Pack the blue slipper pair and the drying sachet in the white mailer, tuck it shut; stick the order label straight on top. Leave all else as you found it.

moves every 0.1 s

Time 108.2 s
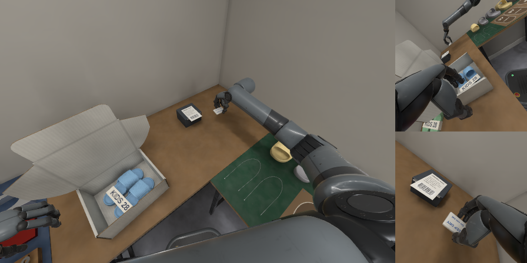C551 R529634403499600502445498584037t517521624i526574625m506574624r485568621e582589302 L395614255505600506433507426060t517491623i527415625m506415624r484415621e410570157 E488550

R463480463499489500500e512500492
R462483462499489500500e508502493
R462487461499489500500t500508498i500495499e505503494
R461491461500489500500
R460496460500489500500
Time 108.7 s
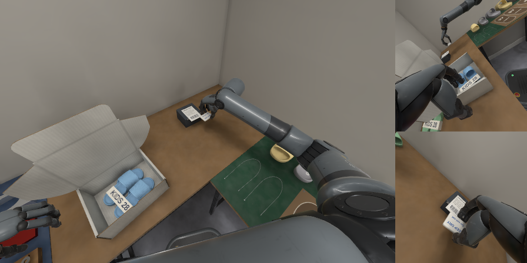C551 R508627382499600502429498571037t516520623i526574624m506574624r485568621e586591299 L395614255505600506433507426060t517491623i527415625m506415624r484415621e411570157 E488550

R460499460499489501500t501509499
R461500461499489501500
R461501461499489500500t502510499m500496499
R460502460499489500500
R460501460500489500500
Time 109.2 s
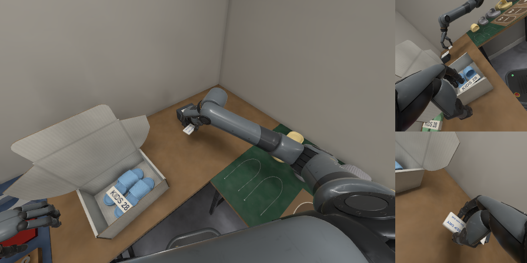C551 R487627360499600501416498555037t517521624i526574624m506574624r485568621e582595298 L395614255505600506433507426060t517491623i527415625m506415624r484415621e411570157 E488550

R460501460500490501500
R461501460499490501500t500508498m500497499
R461501460499489500500
R461500461500489500500
R460500461500489500500
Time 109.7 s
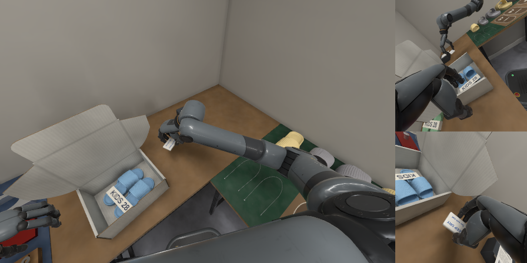C551 R466628338499600501407498537037t516520623i526574624m506574624r485568621e573600299 L395614255505600506433507426060t517491623i527415625m506415624r484415621e411570157 E488550

R461501461500489500500t501510498
R460501460500489501500
R461501461500490501500
R461500460499489500500
R461501460499489500500
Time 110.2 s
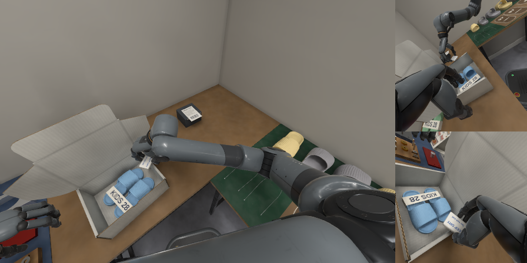C551 R444628317499600500402499518037t516521623i526574624m506574624r485568621e557602301 L395614255505600506433507426060t517491623i527415625m506415624r484415621e411570157 E488550

R460501461500489501500
R460501460500489501500
R461501460500489500500
R463502462500490500500
R465505464500491501500
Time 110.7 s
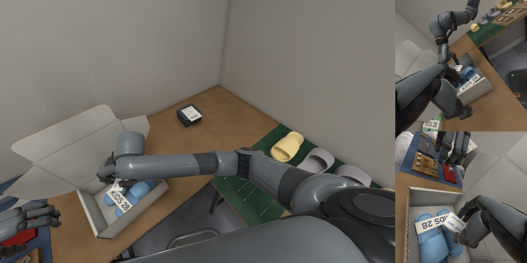C551 R424630296499600500400499498037t516521623i526574624m506574624r485568621e538601300 L395614255505600506433507426060t517491623i527415625m506415624r484415621e411570157 E488550

R471513471500492501500
R481525481500495501500
R490536490500497501500
R497541496
R500538499
